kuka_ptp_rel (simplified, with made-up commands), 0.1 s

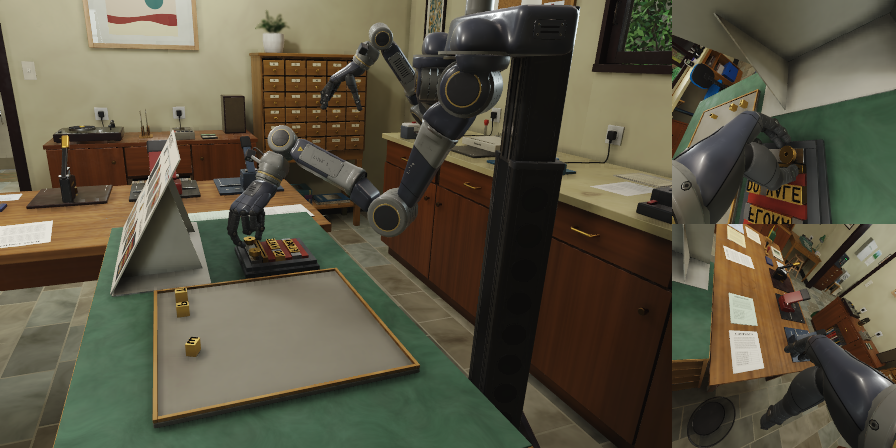R joints 93 72 -43 122 75 -108 27, 340 -402 311, 0 0 -100, 97 -26 0, 96, tips 15 -12 123, 21 106 124, 4 106 125, -13 107 122, -28 104 102. L joints -26 32 3 80 -34 -98 64, 536 103 49, -4 -5 -100, -65 -75 6, 35, tips 16 -21 124, 24 -71 125, 7 -72 126, -10 -40 66, -21 -39 60. Torso joints 583. Base. Camera 297 1156 446, 3 -95 -32, -100 -4 2

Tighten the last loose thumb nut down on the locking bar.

R: PTP_REL {A1 0.01, A2 -0.03, A3 -0.03, A4 -0.05, A5 -0.04, A6 0.03, A7 -0.06}
L: PTP_REL {A1 0.01, A2 0.03, A3 -0.05, A4 -0.06, A5 0.01, A6 0.00, A7 0.04}
